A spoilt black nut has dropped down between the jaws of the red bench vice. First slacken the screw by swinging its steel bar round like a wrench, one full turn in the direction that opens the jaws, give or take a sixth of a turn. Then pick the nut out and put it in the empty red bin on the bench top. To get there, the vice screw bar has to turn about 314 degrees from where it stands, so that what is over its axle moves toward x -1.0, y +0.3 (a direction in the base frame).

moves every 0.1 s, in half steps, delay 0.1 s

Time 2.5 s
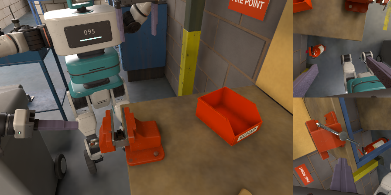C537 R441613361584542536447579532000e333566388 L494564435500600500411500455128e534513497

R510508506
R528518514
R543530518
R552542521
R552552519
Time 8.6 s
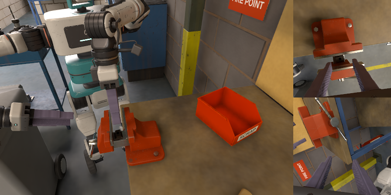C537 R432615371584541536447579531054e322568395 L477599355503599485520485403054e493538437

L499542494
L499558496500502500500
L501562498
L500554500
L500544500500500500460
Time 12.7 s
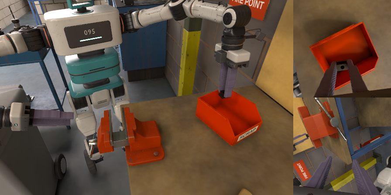C537 R432615371584541536447579531054e322568395 L575605390506599492519491402028e539544463

hold
hold
L501518498
L501538498
L503562495
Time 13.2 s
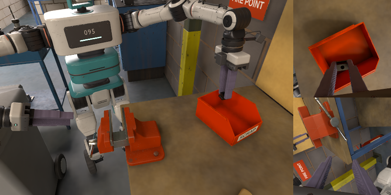C537 R432615371584541536447579531054e322568395 L575608389506599492519491402028e539545463

L505574495
L507574494
L504564493
L503552493
L503542495
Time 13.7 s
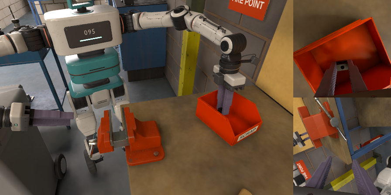C537 R432615371584541536447579531054e322568395 L576627388506600492519491402028e541553462

L502530500
L502518500
L500508500
hold
hold
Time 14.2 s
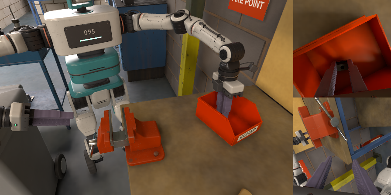C537 R432615371584541536447579531054e322568395 L576632387506599492519491402028e541557461

hold
L500504500500500500516
hold
hold
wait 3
L500486500
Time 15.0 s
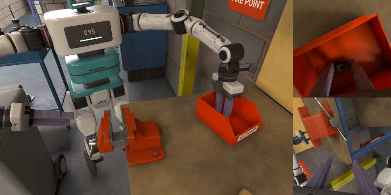C537 R432615371584541536447579531054e322568395 L576633387506599492519491402044e541558461

L499464502
L495436505
L494410508
L494398508e490448509
L494398510
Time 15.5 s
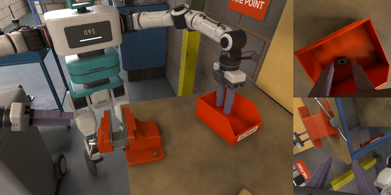C537 R432615371584541536447579531054e322568395 L575617388506599491519490402044e541548463

L494412508
L495440505
L497468503
L500488500
hold
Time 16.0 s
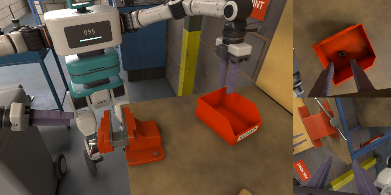C537 R432615371584541536447579531054e322568395 L574600390506599492519491402044e539543463

hold
hold
hold
hold
hold
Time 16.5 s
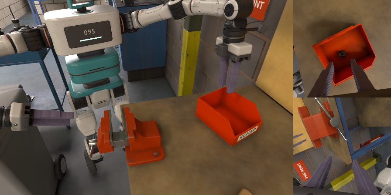C537 R432615371584541536447579531054e322568395 L574599390506599492519491402044e538543463

hold
hold
hold
hold
hold
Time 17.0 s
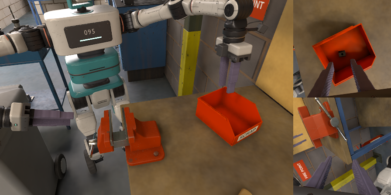C537 R432615371584541536447579531054e322568395 L574599390506599492519491402044e538543463

done
